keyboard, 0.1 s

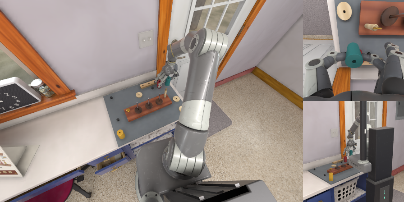R 137 732 711, -4 100 0, -91 -3 -41, 37, tips 0 -30 157, 30 98 176, 0 30 159, -30 98 175. Base. Head -15 56. Camera 1661, 0 82 57, 100 0 0

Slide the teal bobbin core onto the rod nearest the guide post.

> a6 r18 s12 e4 x15
